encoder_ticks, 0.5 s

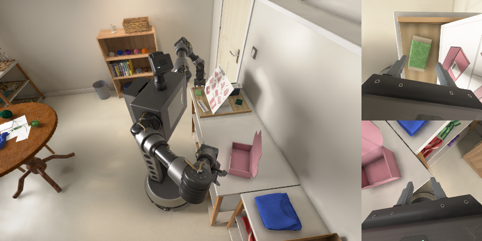R joints 103 33 -124 134 -58 -35 5, 466 -213 163, 43 10 -90, 0 -99 -11, 44. L joints 63 117 -115 108 -41 -12 2, 64 701 73, -5 17 -99, 97 26 0, 74. Torso joints 774. Base. Camera 476 -693 1127, -29 63 -72, 93 37 -5
3222,2420,633,3569,1384,1645,2105,44,2767,3380,745,3273,1586,1917,2074,74,774,0,0,2048

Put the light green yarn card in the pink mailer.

3221,2422,632,3570,1385,1643,2103,44,2820,3325,607,3230,1668,1890,2104,74,775,0,0,2048
